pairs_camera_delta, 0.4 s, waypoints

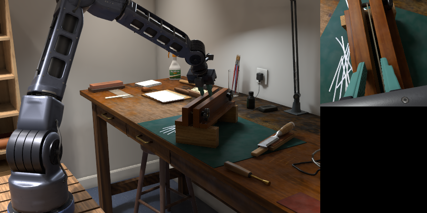R 198 -59 1764, 27 68 68, 89 8 -44, 26. Camera 597, -3 -96 -27

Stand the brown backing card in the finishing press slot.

position x=-12 y=-54 z=-34 grip=+20
